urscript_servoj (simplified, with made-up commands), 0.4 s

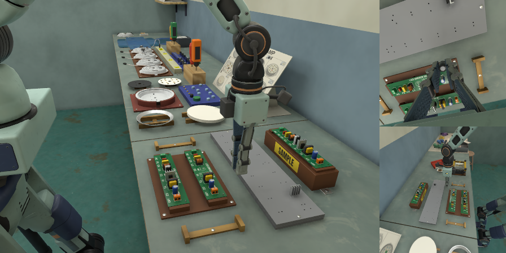R joints 0 42 -10 100 10 39 -17, 535 -68 92, 0 0 -100, 4 -100 0, 14. Torso joints 401. Base. Camera 305 -591 467, 18 88 -45, 98 -20 0
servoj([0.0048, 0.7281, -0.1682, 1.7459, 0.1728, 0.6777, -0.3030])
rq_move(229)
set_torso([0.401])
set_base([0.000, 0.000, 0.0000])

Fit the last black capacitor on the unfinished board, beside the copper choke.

servoj([-0.2466, 0.7092, -0.3896, 1.8566, 0.4144, 0.6632, 0.3846])
rq_move(239)
